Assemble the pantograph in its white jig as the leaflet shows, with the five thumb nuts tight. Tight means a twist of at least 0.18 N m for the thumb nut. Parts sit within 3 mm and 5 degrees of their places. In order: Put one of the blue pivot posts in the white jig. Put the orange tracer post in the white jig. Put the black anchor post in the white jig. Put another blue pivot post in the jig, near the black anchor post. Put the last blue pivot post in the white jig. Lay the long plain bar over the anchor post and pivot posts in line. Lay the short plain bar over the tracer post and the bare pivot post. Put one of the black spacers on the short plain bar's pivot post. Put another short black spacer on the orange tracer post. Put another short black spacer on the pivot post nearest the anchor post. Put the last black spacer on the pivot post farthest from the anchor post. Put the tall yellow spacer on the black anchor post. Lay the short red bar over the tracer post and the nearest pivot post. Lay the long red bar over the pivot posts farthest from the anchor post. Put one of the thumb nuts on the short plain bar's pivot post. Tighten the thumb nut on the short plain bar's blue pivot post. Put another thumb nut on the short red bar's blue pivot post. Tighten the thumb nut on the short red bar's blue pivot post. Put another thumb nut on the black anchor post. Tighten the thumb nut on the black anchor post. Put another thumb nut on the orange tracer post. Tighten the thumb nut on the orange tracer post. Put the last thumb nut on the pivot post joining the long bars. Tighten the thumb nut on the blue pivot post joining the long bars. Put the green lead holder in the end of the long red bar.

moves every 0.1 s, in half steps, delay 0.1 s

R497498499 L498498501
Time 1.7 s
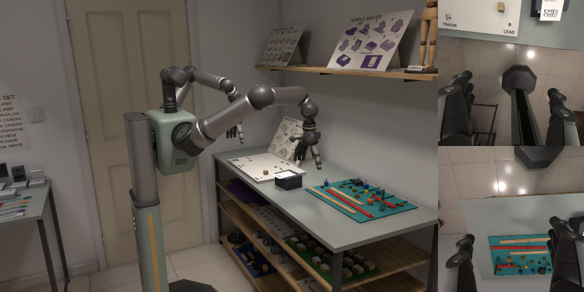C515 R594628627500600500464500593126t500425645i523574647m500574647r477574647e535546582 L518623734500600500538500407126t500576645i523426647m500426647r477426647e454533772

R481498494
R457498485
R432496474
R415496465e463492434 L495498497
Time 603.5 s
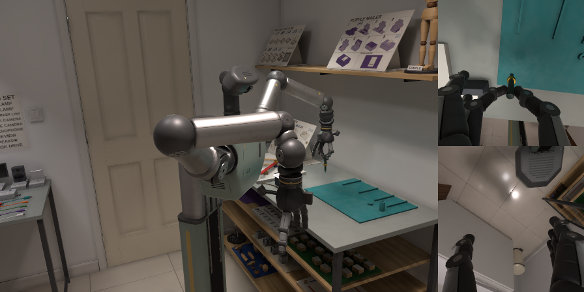C515 R543624467500600499544501590126t500425645i523574647m500574647r477574647e469547451 L632649713500600501543501410008t500513644i523422645m500488646r477422645e568542696

B479502565
B482502556
B485503547
B489502535
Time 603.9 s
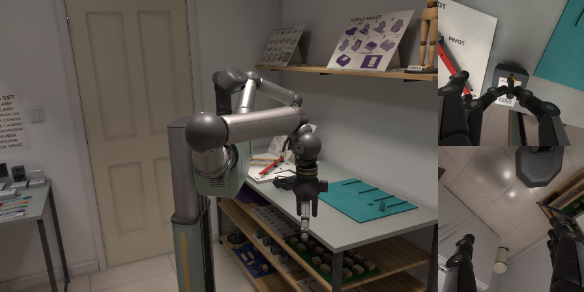C515 R557624483500600499525501597126t500425645i523574647m500574647r477574647e491547454 L596649742500600501560500420008t500513644i523422645m500488646r477422645e532542715

B493501522
hold
hold
hold
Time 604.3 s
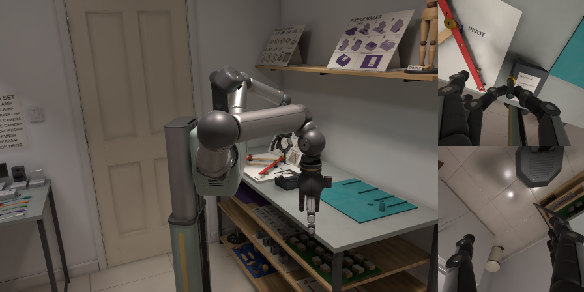C515 R560624487500600499521501598126t500425645i523574647m500574647r477574647e494547455 L588649747500600501563500422008t500513644i523422645m500488646r477422645e525542717

hold
hold
hold
hold
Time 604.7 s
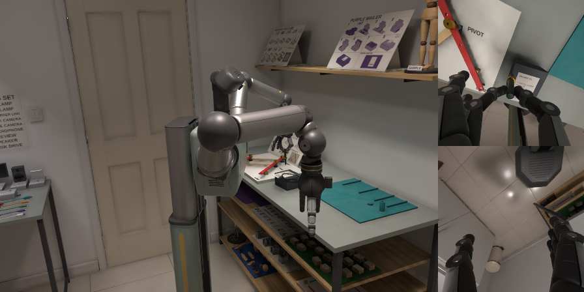C515 R560624487500600499521501598126t500425645i523574647m500574647r477574647e494547455 L589649747500600501563501422008t500513644i523422645m500488646r477422645e525542717

hold
hold
R497496499 L497494499
R497486499e500486500 L497484499e500486500
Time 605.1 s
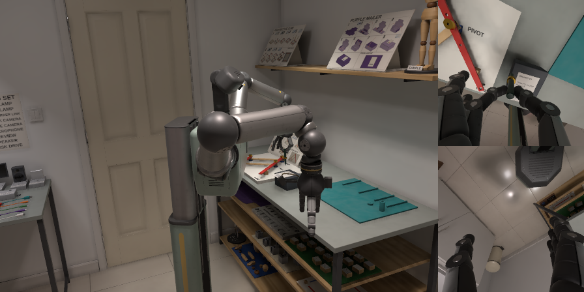C515 R560624487500600499521501598126t500425645i523574647m500574647r477574647e494547455 L589648747500600501563501422008t500513644i523422645m500488646r477422645e526542717

R497470499e502470499 L497470499e503472501
R497458499e502458499 L497456499e503460501
R496450499e501454502 L497448499e501454497
R497446499e499452503 L497444499e501452496
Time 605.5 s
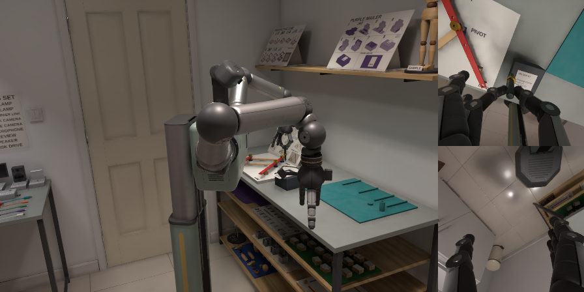C515 R560616487500600499521501598126t500425645i523574647m500574647r477574647e494539455 L589640747500600501563501422008t500513644i523422645m500488646r477422645e525534717

R497452499e501456502 L497452499e501456497
R497458499e503458501 L497458499e502460499
R497462499e502460499 L497460499e503462501
R497458499e502458499 L497456499e501460502
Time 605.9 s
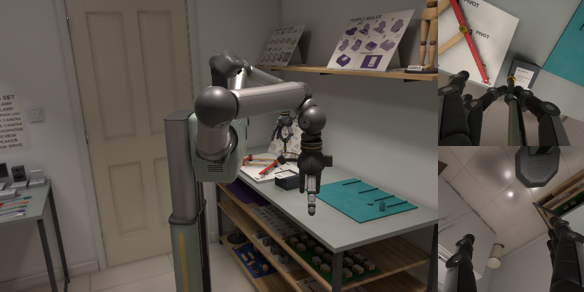C515 R560606487500600499521501598126t500425645i523574647m500574647r477574647e494530455 L589630747500600501563501422008t500513644i523422645m500488646r477422645e525525717

R497458499e502458499 L497456499e503460501
R497458499e503456501 L497456499e502458499
R497458499e503458501 L497456499e502458499
R497462499e502460499 L497462499e503462501
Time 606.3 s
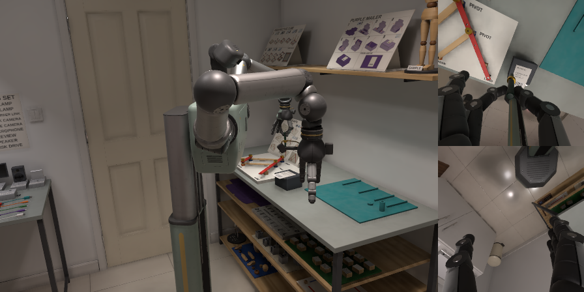C515 R560597487500600499521501598126t500425645i523574647m500574647r477574647e494521455 L589621747500600501563501422008t500513644i523422645m500488646r477422645e525516717

R497476499e503468497 L497476499e504470505
L497490499
hold
hold
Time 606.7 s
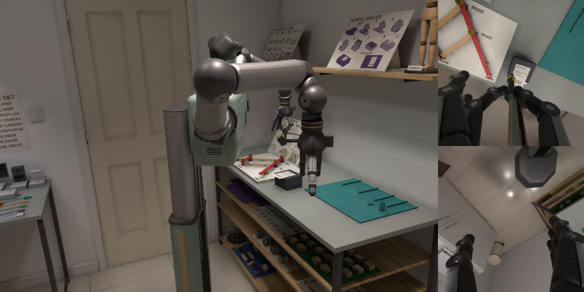C515 R560594487500600499521501598126t500425645i523574647m500574647r477574647e494516455 L589619747500600501563501422008t500513644i523422645m500488646r477422645e526512717

hold
hold
L472518505500490500500
L449544511502480499500
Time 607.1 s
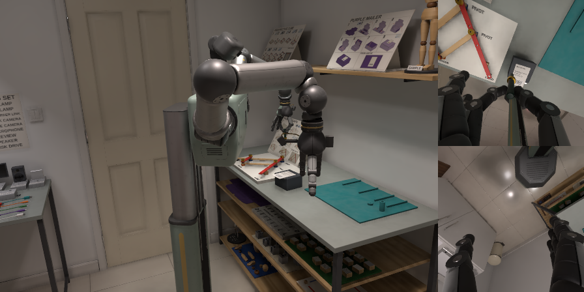C515 R560594487500600499521501598126t500425645i523574647m500574647r477574647e494517455 L588619747500600501564501423008t500513644i523422645m500488646r477422645e526512717

L433560514502476499500
L427564514503472501500
L427566514501472502500
L428568513501472502500
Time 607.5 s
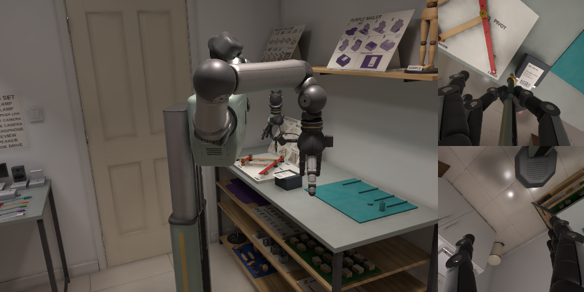C515 R560594487500600499521501598126t500425645i523574647m500574647r477574647e494517455 L572634751499600502579502439008t500513644i523422645m500488646r477422645e517517721

L431568514503472501500
L431570514503472501500
L439568512503476501500
L446564509503480501500
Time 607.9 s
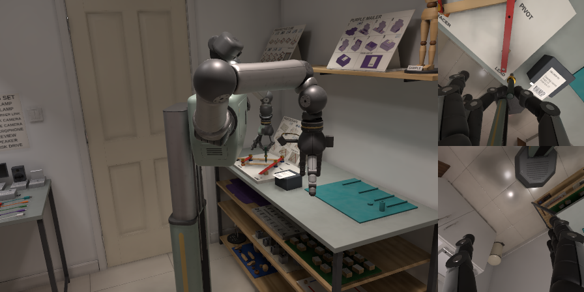C515 R560594487500600499521501598126t500425645i523574647m500574647r477574647e494517455 L558650754497600503590504456008t500513644i523422645m500488646r477422645e514523724

L465554507500488500500
L484540503500494500500
L494520500
hold
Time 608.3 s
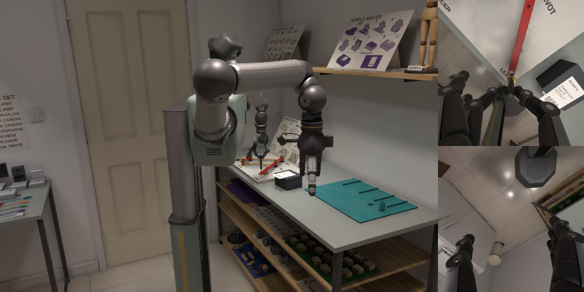C515 R560594487500600499521501598126t500425645i523574647m500574647r477574647e494517455 L553659755496600502592504461008t500513644i523422645m500488646r477422645e515528726

hold
hold
hold
L499502498
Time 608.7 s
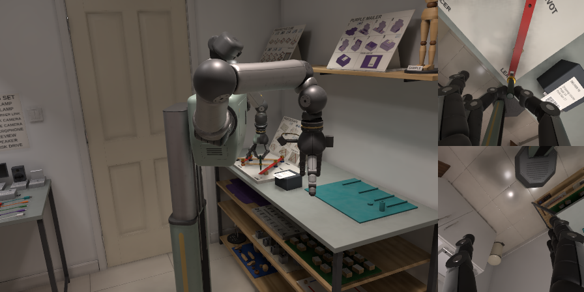C515 R560594487500600499521501598126t500425645i523574647m500574647r477574647e494517455 L553659755496600503592504461008t500513644i523422645m500488646r477422645e515527726

L501506497
L499512498
L497514499
L497514499
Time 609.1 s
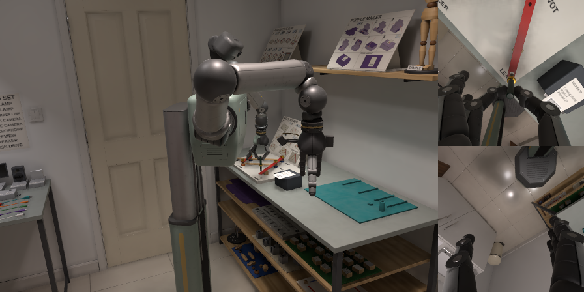C515 R560594487500600499521501598126t500425645i523574647m500574647r477574647e494517455 L553662755496600503592504461008t500513644i523422645m500488646r477422645e516529727

L497514499
L497514499
L499514496
L499508498
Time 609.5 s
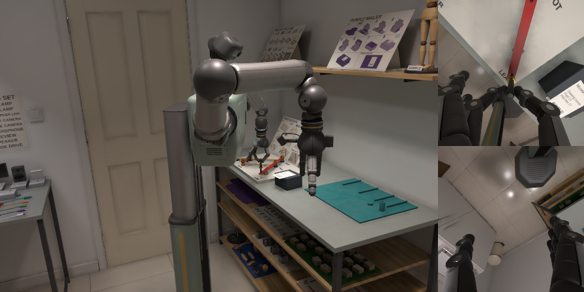C515 R560594487500600499521501598126t500425645i523574647m500574647r477574647e494517455 L553665755496600503592504461008t500513644i523422645m500488646r477422645e518532728

hold
hold
hold
L497510499
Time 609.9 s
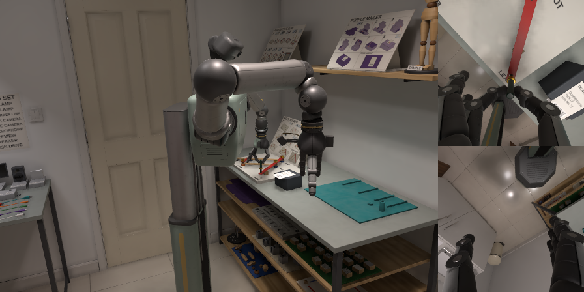C515 R560594487500600499521501598126t500425645i523574647m500574647r477574647e494517455 L553666755496600503592504461008t500513644i523422645m500488646r477422645e518532728

L497522499
L497526499
L497524499
L497514499
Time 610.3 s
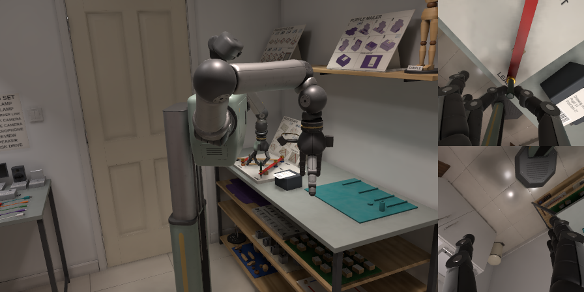C515 R560594487500600499521501598126t500425645i523574647m500574647r477574647e494517455 L553671755496600503592505461008t500513644i523422645m500488646r477422645e520536729

Lt500492496m500514494
Lt500497499m500505498
Lt500501500m500499500
L499496498
Lt500501500
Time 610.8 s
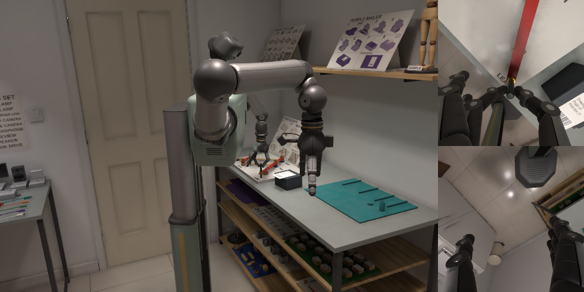C515 R560594487500600499521501598126t500425645i523574647m500574647r477574647e494517455 L553672755496600503592504461010t500514645i523422645m500486646r477422645e520536729

Lt500501500m500499500
Lt500503500m500498500
Lt500507500i500492496m500494500r500492496
Li500486493r500486492
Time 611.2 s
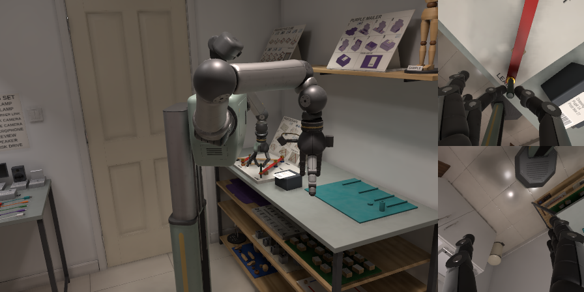C515 R560594487500600499521501598126t500425645i523574647m500574647r477574647e494517455 L553672755496600503592504461014t500516645i523422645m500484646r477422645e520536729

Li500486492m500497500r500486492
Li500487491r500487491
Li500488491r500488491
L497496499t500502500m500498500r500490492e494504502
